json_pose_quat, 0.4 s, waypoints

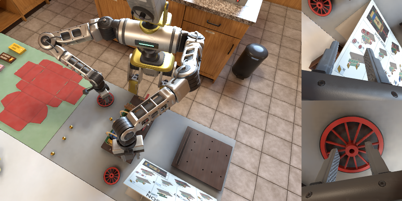R 270 -237 10, 0 0 -100, -64 -77 0, 46. L 616 56 236, 24 10 -97, -38 92 0, 46. Base. Camera 721 146 953, -47 -9 -88, -22 97 2
{"right": {"position": [0.270, -0.237, 0.010], "rotation": [0.001, -0.941, 0.339, 0.003], "gripper": 0.046}, "left": {"position": [0.616, 0.056, 0.236], "rotation": [0.128, -0.194, 0.972, 0.026], "gripper": 0.046}, "base": [0.000, 0.000, 0.000]}

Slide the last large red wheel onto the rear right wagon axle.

{"right": {"position": [0.269, -0.238, 0.007], "rotation": [0.000, -0.941, 0.338, 0.003]}}
